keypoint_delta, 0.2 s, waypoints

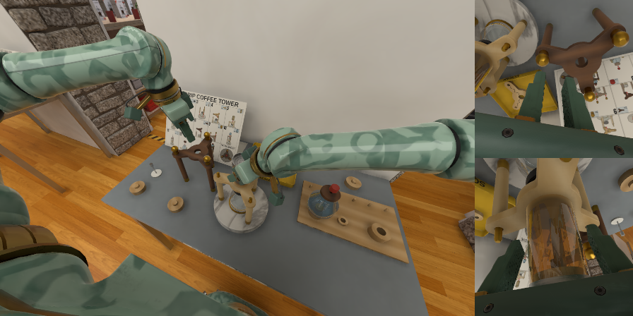R 16 369 300, -34 82 46, -80 0 -60, 74. L -143 286 369, 15 98 11, -60 0 80, 21. Base. Head 22 46. Camera 1348, 0 72 69, 100 0 0

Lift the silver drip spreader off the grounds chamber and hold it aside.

R497492503506504496506505496 L501501500499500501499500500 B500500500
